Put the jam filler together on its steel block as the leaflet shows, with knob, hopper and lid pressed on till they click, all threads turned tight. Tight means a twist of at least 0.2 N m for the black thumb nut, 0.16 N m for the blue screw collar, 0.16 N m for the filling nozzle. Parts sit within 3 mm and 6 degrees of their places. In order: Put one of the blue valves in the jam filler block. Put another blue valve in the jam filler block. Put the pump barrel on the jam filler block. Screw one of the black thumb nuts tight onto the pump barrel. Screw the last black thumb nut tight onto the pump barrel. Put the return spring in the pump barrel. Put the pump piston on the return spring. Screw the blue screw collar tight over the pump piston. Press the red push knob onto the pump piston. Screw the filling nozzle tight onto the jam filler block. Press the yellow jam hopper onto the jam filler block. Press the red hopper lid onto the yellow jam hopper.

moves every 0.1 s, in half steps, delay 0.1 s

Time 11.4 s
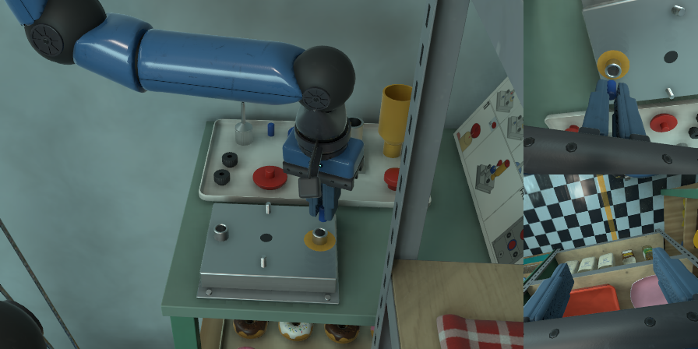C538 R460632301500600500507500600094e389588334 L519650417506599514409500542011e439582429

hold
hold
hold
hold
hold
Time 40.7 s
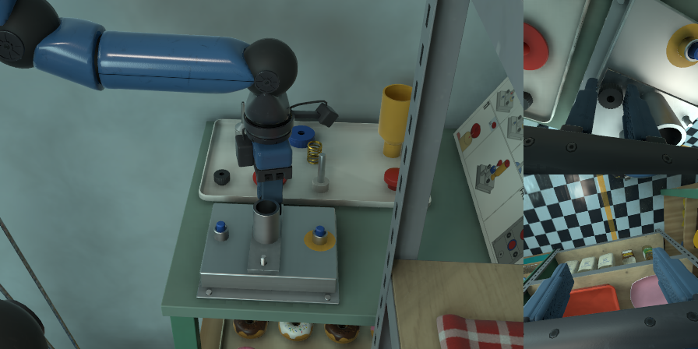C538 R461632301500600500507500600094e389588334 L500657432500600500523500403032e421587437

L498496498500384500500
L500498500500382500500
L500500500500382500500
L500500500500384500500
L500500500500384500500
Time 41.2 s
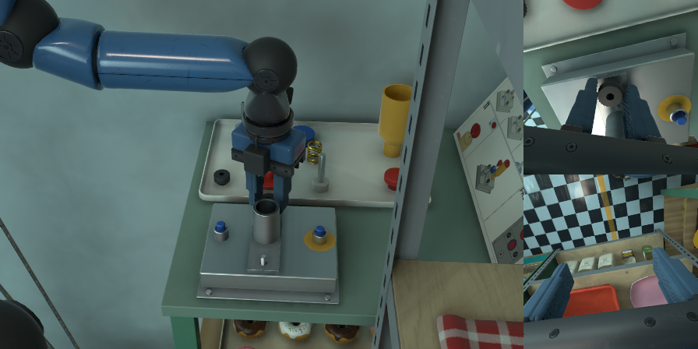C538 R461632301500600500507500600094e389588334 L500657431500600500597500476032e421587437

L500498500500382500500
L500498500500382500500
L500500500500384500500
L500500500500382500500
L500500500500382500500
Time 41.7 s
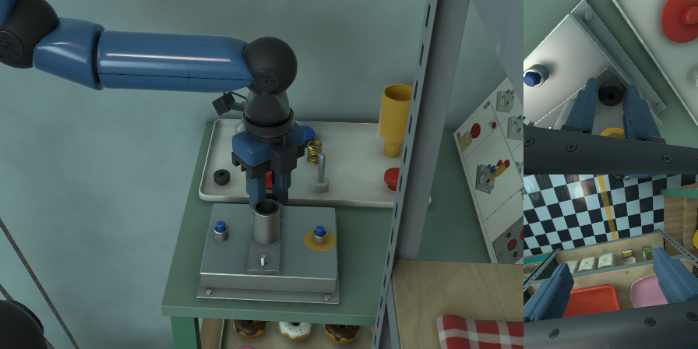C538 R460632301500600500507500600094e389588334 L500657431500600500565500576032e421587436

L500500500500382500500
L498500500500384500500
L498500500500382500500
L500500500500382500500
L500498500500382498500
